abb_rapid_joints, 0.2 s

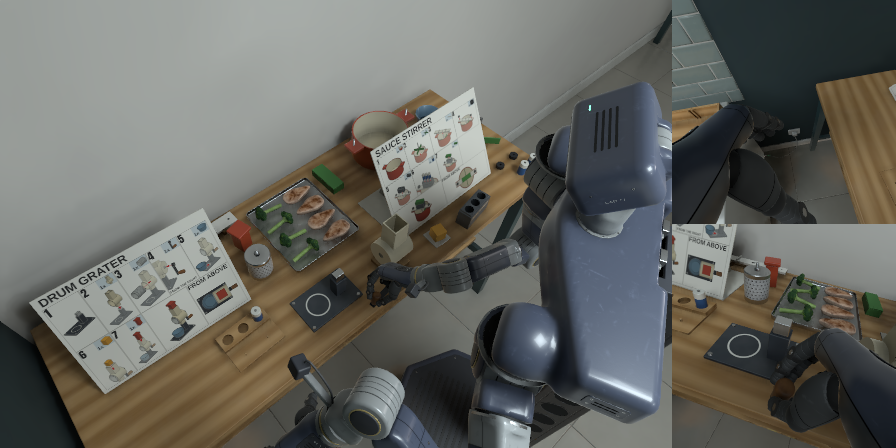R joints -53 -5 -5 114 -40 -77 90, 367 31 92, 28 39 -88, 90 -43 9, 14, tips 14 30 124, 24 56 125, 6 62 125, -10 43 56, -22 42 51. L joints 98 76 -54 121 67 -104 94, 367 437 341, 39 -30 -87, -26 -94 21, 96, tips 15 12 123, 21 -106 124, 4 -106 125, -13 -107 122, -28 -104 102. Torso joints 681. Base. Camera 208 564 1173, 26 -52 -81, -90 -43 -1
T_ROB_R: MoveAbsJ [-52.7,-5.4,-5.0,113.5,-39.7,-76.7,90.1], vmax, fine, tool0;
T_ROB_R: g_MoveTo 13.7;
T_ROB_R: Set_thumb [14.4,30.1,124.2];
T_ROB_R: Set_index [23.7,56.0,124.7];
T_ROB_R: Set_middle [5.8,61.7,124.7];
T_ROB_R: Set_ring [-10.1,42.7,55.6];
T_ROB_R: Set_little [-22.1,42.2,50.5];
T_ROB_L: MoveAbsJ [97.6,76.0,-54.3,120.5,66.6,-104.1,93.6], vmax, fine, tool0;
T_ROB_L: g_MoveTo 96.0;
T_ROB_L: Set_thumb [15.1,12.0,123.1];
T_ROB_L: Set_index [21.1,-105.7,124.2];
T_ROB_L: Set_middle [4.0,-106.2,125.3];
T_ROB_L: Set_ring [-12.5,-106.9,121.6];
T_ROB_L: Set_little [-28.1,-104.4,102.2];
Set_torso [681.2];
Set_base [0.0,0.0,0.0];

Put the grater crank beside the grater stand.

T_ROB_R: MoveAbsJ [-50.3,-5.1,-2.5,110.8,-37.4,-71.5,88.4], vmax, fine, tool0;
T_ROB_R: g_MoveTo 0.0;
T_ROB_R: Set_thumb [16.1,45.7,120.0];
T_ROB_R: Set_index [22.2,49.4,122.2];
T_ROB_R: Set_middle [5.6,53.5,121.8];
T_ROB_R: Set_ring [-10.6,42.2,56.1];
T_ROB_R: Set_little [-21.6,41.8,50.8];
T_ROB_L: MoveAbsJ [97.6,76.1,-54.2,120.7,66.7,-104.2,93.7], vmax, fine, tool0;
